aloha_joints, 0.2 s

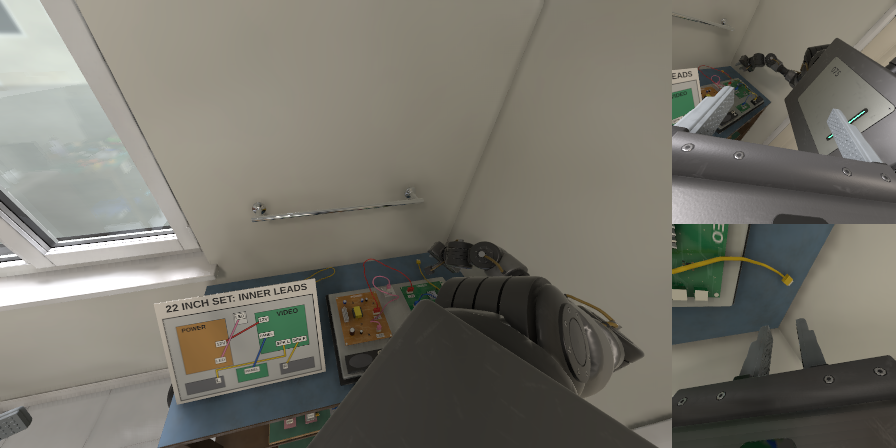R joints -42 42 48 99 -40 -44 -57, 253 -771 143, 38 -54 -75, 91 9 40, 29. L joints 40 52 -16 140 -43 37 -66, 309 128 535, -26 -96 -7, -90 21 38, 110. Torso joints 857. Base. Head -46 38. Camera 110 -62 785, 55 -57 -61, -72 -70 0
[0.703, 0.914, -0.274, 2.451, -0.756, 0.652, -1.157, 1.00, -0.729, 0.741, 0.846, 1.734, -0.695, -0.763, -0.994, 0.26, 0.857, 0.000, 0.000, 0.000, -0.798, 0.661]

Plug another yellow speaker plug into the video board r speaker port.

[0.704, 0.913, -0.274, 2.450, -0.756, 0.652, -1.157, 1.00, -0.703, 0.859, 0.614, 1.600, -0.458, -0.716, -1.357, 0.26, 0.856, 0.000, 0.000, 0.000, -0.798, 0.661]
